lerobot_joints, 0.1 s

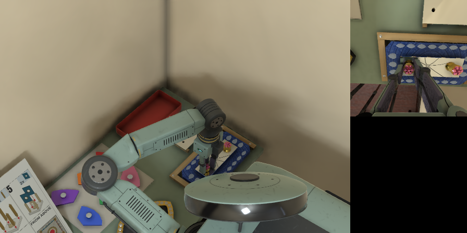R joints -8 109 76 121 66 91 -114, 435 -324 56, 0 0 -100, -3 -100 0, 25. Torso joints 534. Base. Camera -103 618 1559, 37 -53 -76, -81 -58 1
{"j1.pos": -7.9, "j2.pos": 109.3, "j3.pos": 76.0, "j4.pos": 121.4, "j5.pos": 66.3, "j6.pos": 91.4, "j7.pos": -114.2, "grip.pos": 21, "t1.pos": 533.9, "forward.pos": 0.0, "left.pos": 0.0, "turn_left.pos": 0.0}

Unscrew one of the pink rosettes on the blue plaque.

{"j1.pos": -8.4, "j2.pos": 111.1, "j3.pos": 76.8, "j4.pos": 121.4, "j5.pos": 65.1, "j6.pos": 89.8, "j7.pos": -142.4, "grip.pos": 14, "t1.pos": 533.1, "forward.pos": -0.2, "left.pos": -0.1, "turn_left.pos": 0.0}
